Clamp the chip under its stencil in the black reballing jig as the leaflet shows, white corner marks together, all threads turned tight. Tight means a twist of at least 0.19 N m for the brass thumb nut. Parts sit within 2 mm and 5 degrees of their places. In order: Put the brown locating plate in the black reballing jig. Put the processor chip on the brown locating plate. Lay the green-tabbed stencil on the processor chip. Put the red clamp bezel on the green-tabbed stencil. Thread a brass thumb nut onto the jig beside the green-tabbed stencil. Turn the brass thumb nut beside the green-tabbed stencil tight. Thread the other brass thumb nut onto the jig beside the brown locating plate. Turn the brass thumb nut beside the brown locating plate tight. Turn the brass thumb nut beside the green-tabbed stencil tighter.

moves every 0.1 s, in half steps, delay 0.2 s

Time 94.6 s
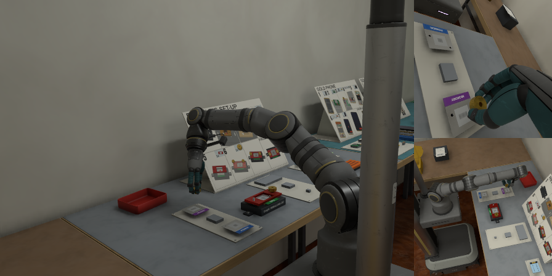C513 R492604527499600501484501401018t512525604i517555605m503555605e550557500

R627498527498430496500
R600498520499448497500
R566500514499468497500
hold
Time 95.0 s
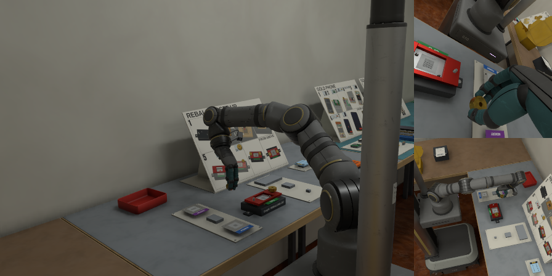C513 R517604533499600500530500404018t512525604i517555605m503555605e560553501

hold
hold
hold
hold
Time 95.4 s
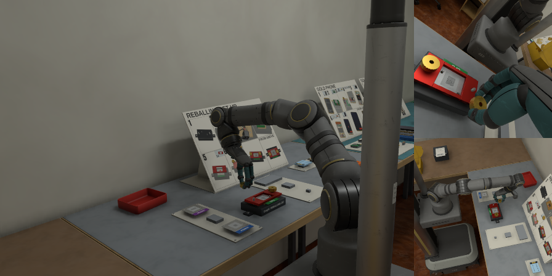C513 R525604534500600500542500409018t512525604i517555605m503555605e564551500

hold
hold
R500500500t502515495i500489497m501495498
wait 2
B498501500
B489503500
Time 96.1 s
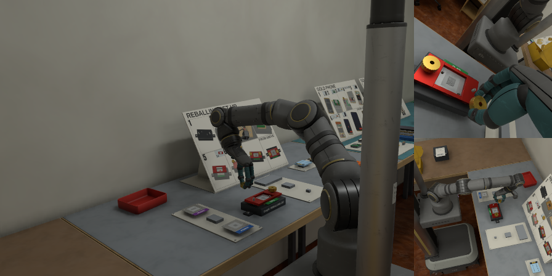C513 R525604534500600500543500410018t512525604i518555605m503555605e564551500

B477506500
B470508500
B474507500
hold
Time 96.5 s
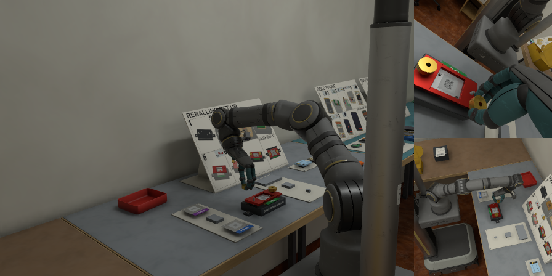C513 R527604531501600500543499410018t513525604i518555605m504555605e566551496

hold
hold
hold
hold
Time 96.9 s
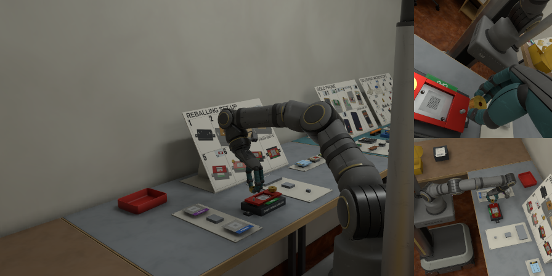C513 R530604524500600500543500409018t513525604i518555605m504555605e569551490

hold
R500512500
R502522501
R502524501
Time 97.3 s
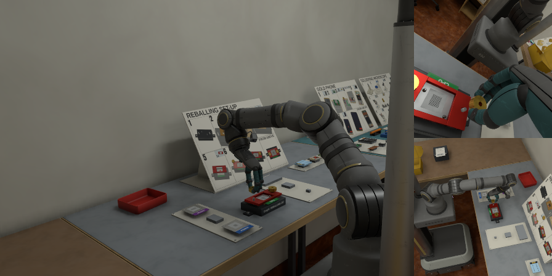C513 R530604525500600500543500409018t513525604i518555605m504555605e569551491

hold
hold
hold
hold
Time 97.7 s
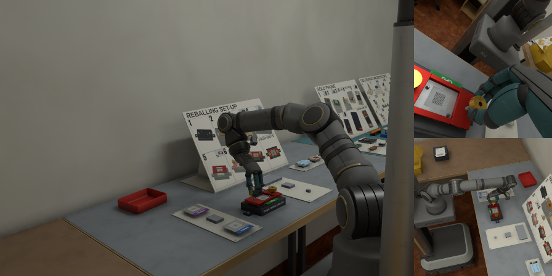C513 R530607525500600500543500410018t513525604i518555605m504555605e570552491

R502504501
R503508502
R503514502
R502514501
R500512500
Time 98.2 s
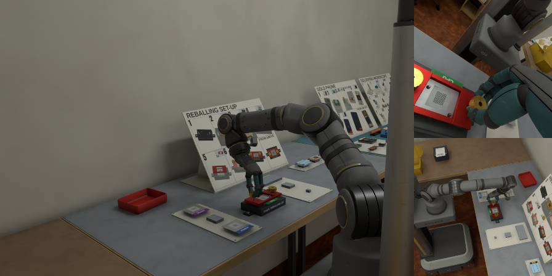C513 R530608525500600500543500410018t513525604i518555605m504555605e570552491

R500506500
hold
hold
R500500500500522500500
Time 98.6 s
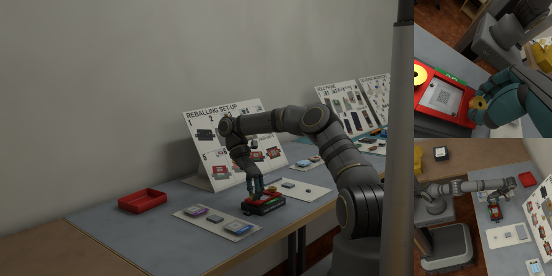C513 R531610525500600500543500409018t513524604i518554605m504555604e570553492

R499500497500546500500
R499500497500586500500
R498500496499614502500
R498500496499636502500
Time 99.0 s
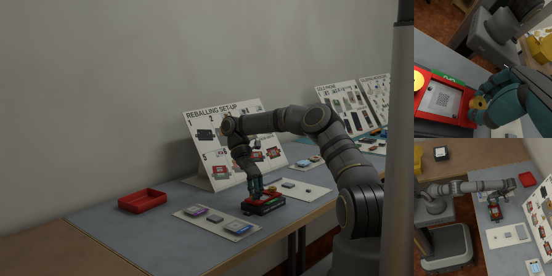C513 R531610525501600500530500405018t513524604i519554605m504555604e571552492

R498500496499646502500
R498498496499650502500
R498498499499650502500t502517494i499491497
R498498499499650502500
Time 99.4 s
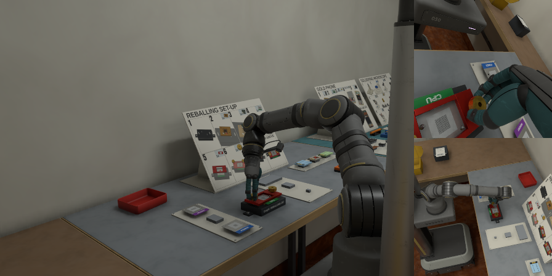C513 R531610525500600500460500408018t513524604i519553605m504554604e581547489

R497500501500650500500
R497500501500650500500
R497500501500650500500
R497500501500648500500
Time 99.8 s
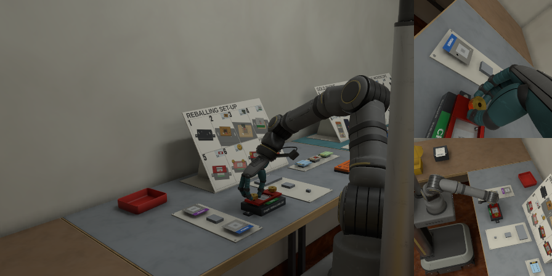C513 R530610524500600500403500477018t513523604i518553605m504554604e589531471

R499500502500640500500
R499500502502620501500
R499500502503598499500
R499500502503574499500
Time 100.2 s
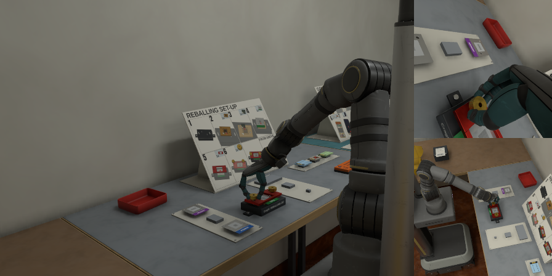C513 R530610524500600499411500545018t513524604i518553605m504554604e584523457

R499498502501558498500
R499498502500548500500
R499498502500544500500
R499500502500542500500
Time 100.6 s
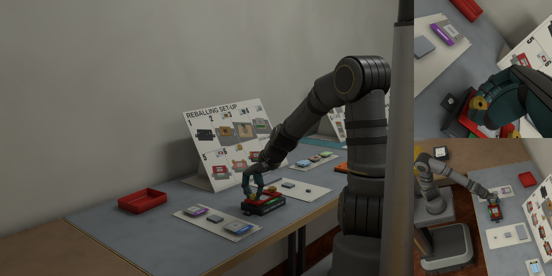C513 R530610524500600500439500579018t513524604i519554605m504555604e576520446

R499500502500542500500
R500500500500542500500
R500498500500542500500
R502498501502542501500
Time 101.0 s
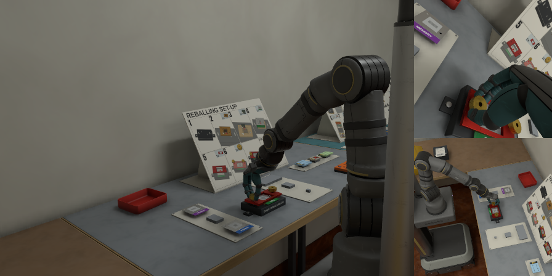C513 R530610524501600500456500590018t513524604i519554605m504555604e575520445

R501500503502544501500
R501500503500548500500
R501500503500554500500
R501498503500570500500
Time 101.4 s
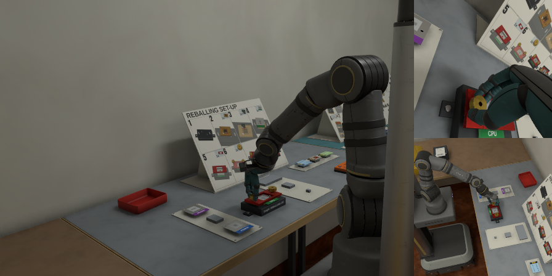C513 R530610524500600500478500597018t513525604i519554605m504555604e574520444

R501498503500588500500
R501498503502612501500
R501500503502630501500e473530593
R503500502503642499500
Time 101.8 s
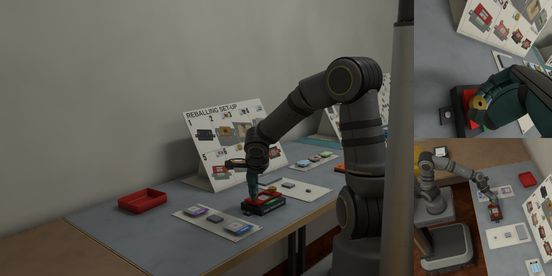C513 R530610525500600499524501597018t513525604i519554605m504555604e572521450

R503500502501648498500
R503500502499650497500
R503500499498652499500
R503500499498652499500e455572583
